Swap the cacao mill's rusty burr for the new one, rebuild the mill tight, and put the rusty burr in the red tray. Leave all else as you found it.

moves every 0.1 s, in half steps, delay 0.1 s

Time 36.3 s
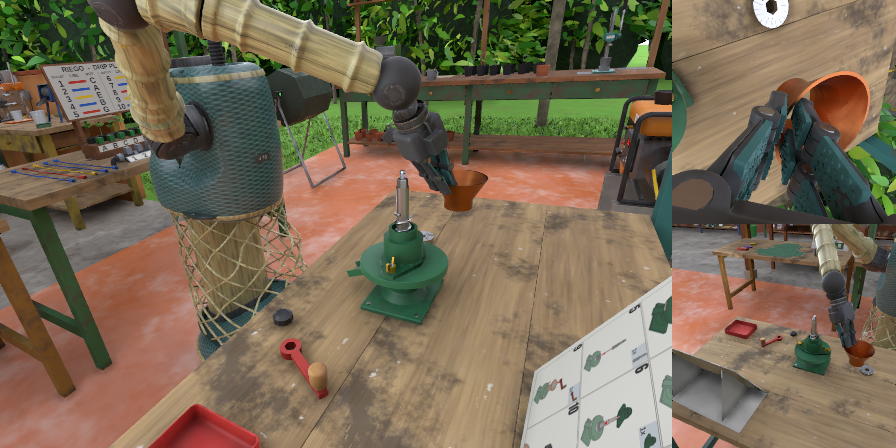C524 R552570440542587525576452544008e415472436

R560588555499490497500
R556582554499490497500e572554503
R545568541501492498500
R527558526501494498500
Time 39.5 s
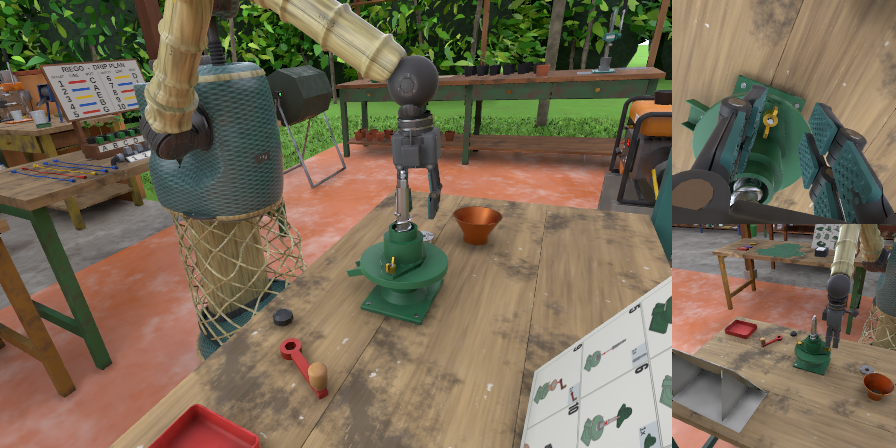C524 R536574426504600499591496459040e440454470

R493502492
hold
hold
R499518502500500500474
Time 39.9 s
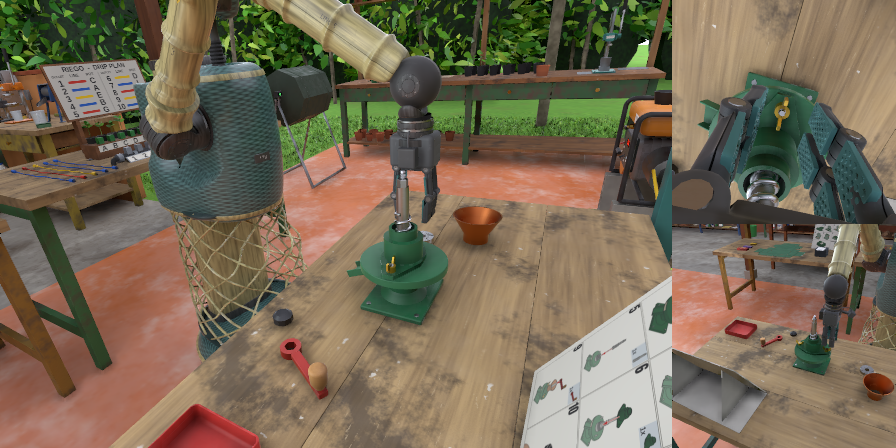C524 R535575424500600500588500452040e442455471

R499536502500498500500
R500542500
R500536500
R499520502
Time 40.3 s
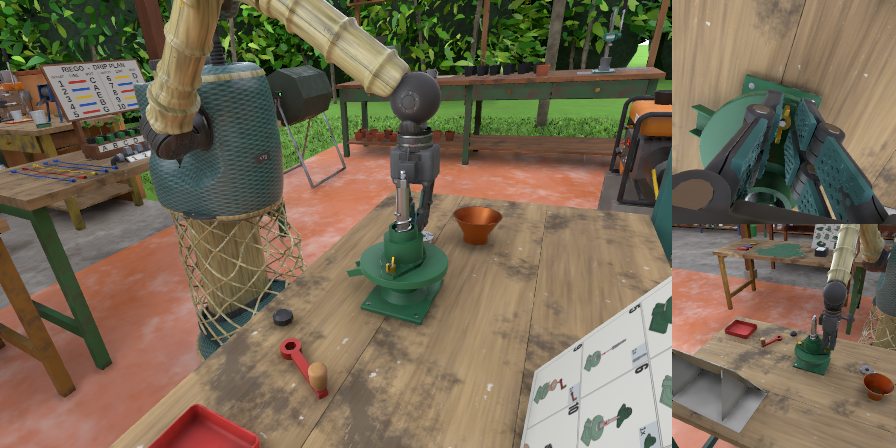C524 R534583424500600500588500453014e444458470

hold
R500498500
R500498500500500500486
R500500500
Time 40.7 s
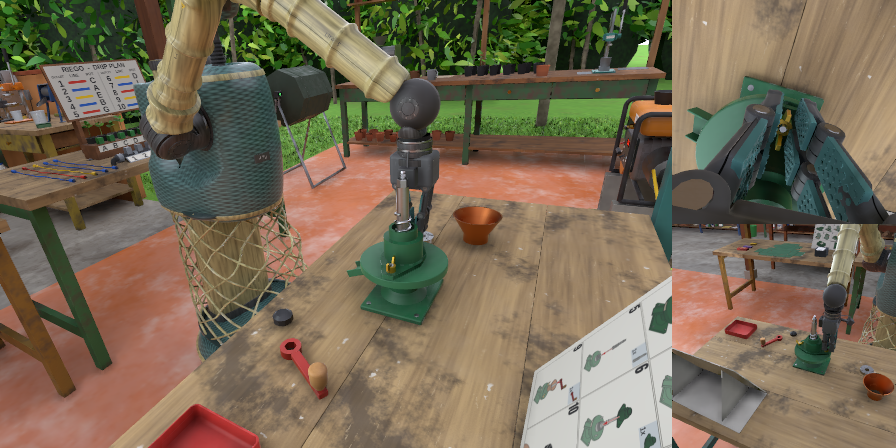C524 R534584424500600500588500453014e445459469

hold
hold
hold
hold
R496498503500458500500
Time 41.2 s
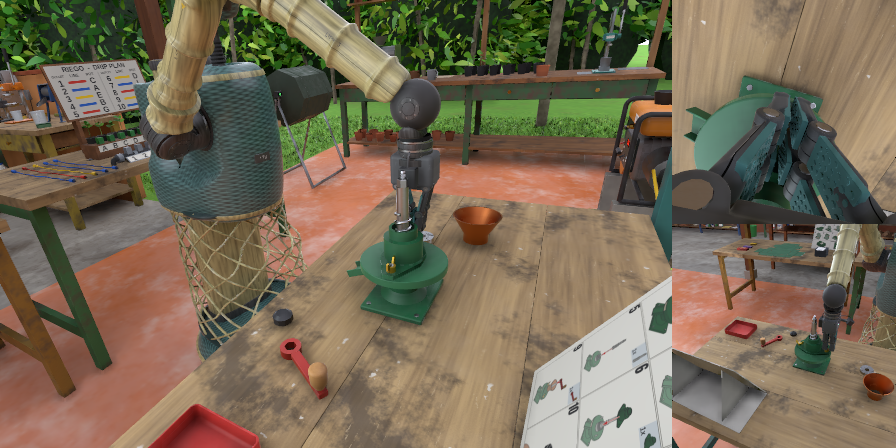C524 R535584424500600500588500453003e445459469

R494498504499414502500e463512447
R493498501499400502500
R493498501500406500500
R496498500500442500500
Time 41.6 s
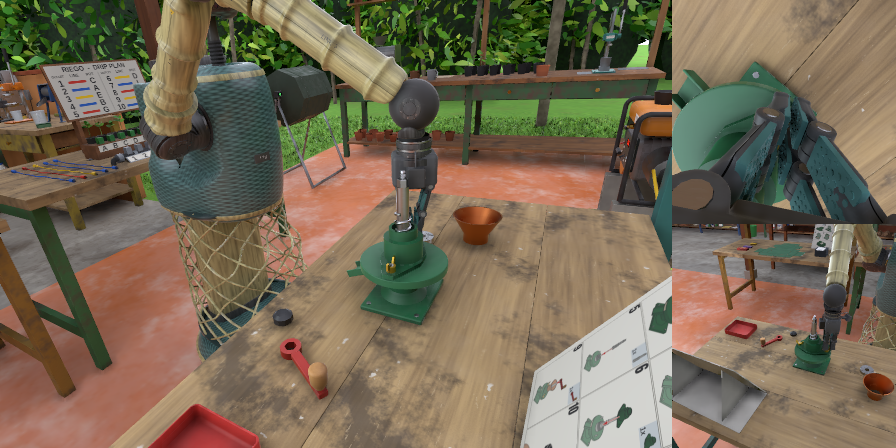C524 R534584424500600500600500502003e439461461

R497498501500480500500
hold
hold
R499498502500500500510
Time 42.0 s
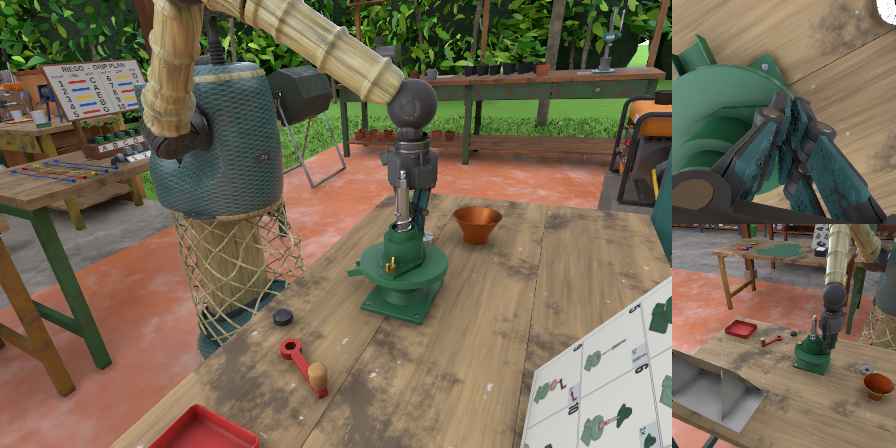C524 R533584424500600500596500528003e436462457

R499498502500500500507
hold
hold
R502492501
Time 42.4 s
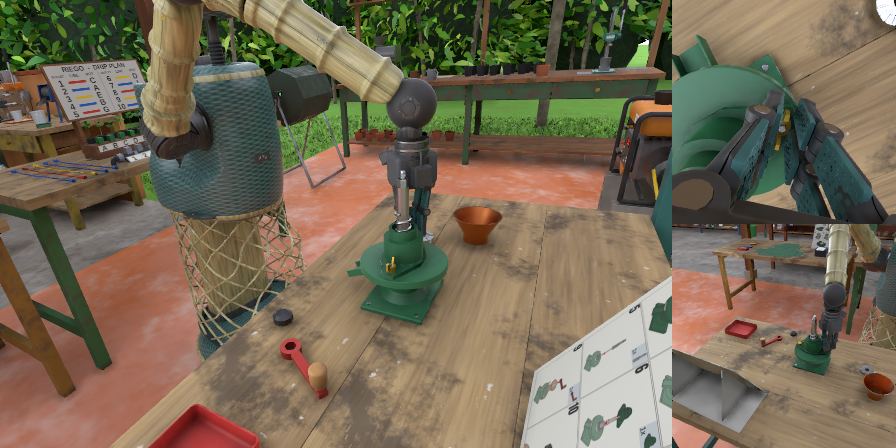C524 R533584425500600500596500528013e436462457

R503476504500498500500
R503470504493488492500
R506478501480468477500
R508486497467454467500e450456516
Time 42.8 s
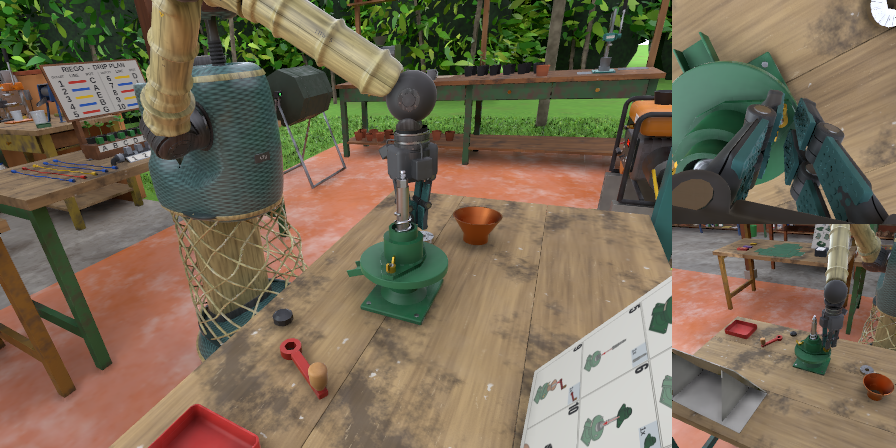C524 R534579425505600496594497535013e431457459

R508488497457446460500
R509488500458448462500
R508490506467460471500
R509494504473470478500e515468561
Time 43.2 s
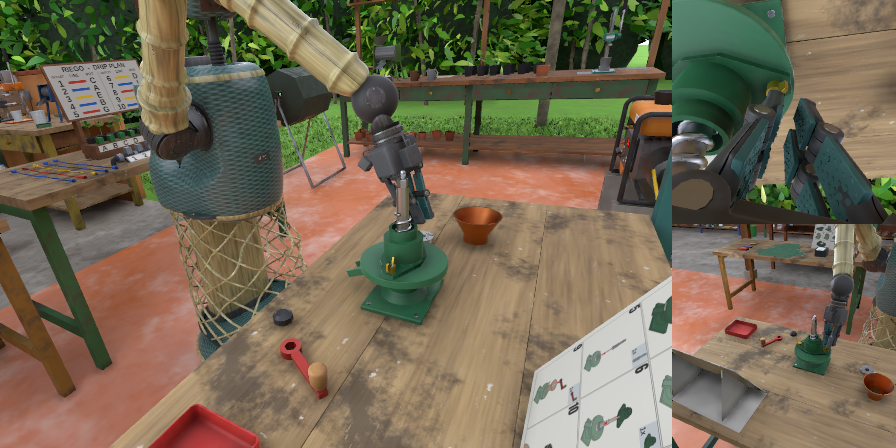C524 R536577424534591477574489566013e426449464

R509496504474474481500e541470586
R507496508474476481500
R506494510476478484500
R508496511477480487500e583500624
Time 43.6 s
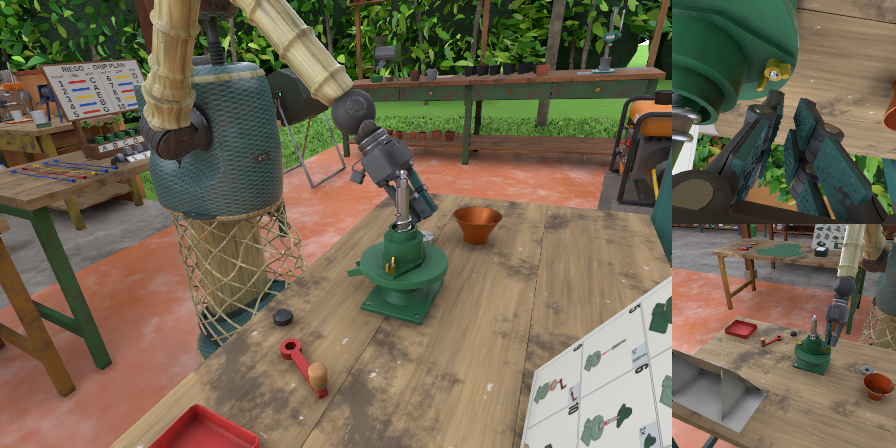C524 R537576425553579469557494582013e434443483

R505498503483488490500e562508592
R502498501492496494500
hold
hold
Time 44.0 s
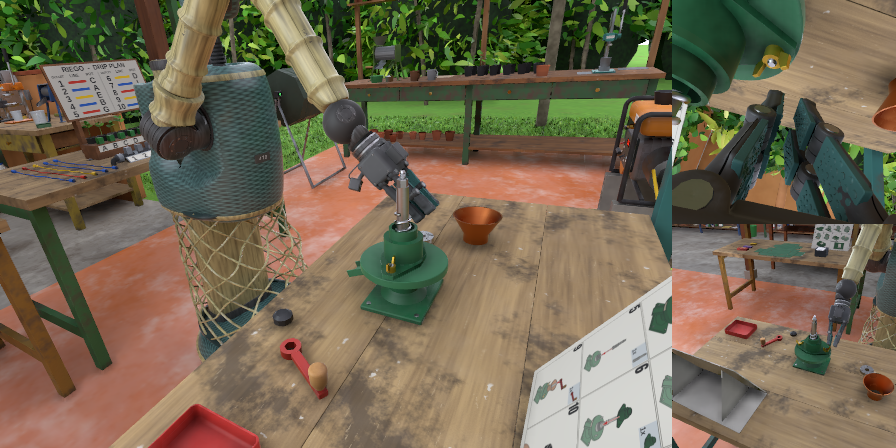C524 R539575427562571466548500588013e446443501

hold
hold
hold
R500500500
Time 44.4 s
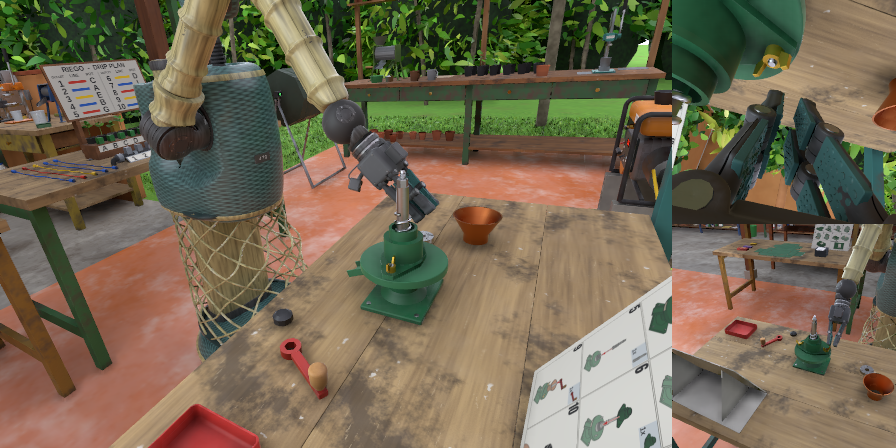C524 R539575426562571466548500588013e446443502

hold
R502500501
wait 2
R498518499
R495532497
R485524495
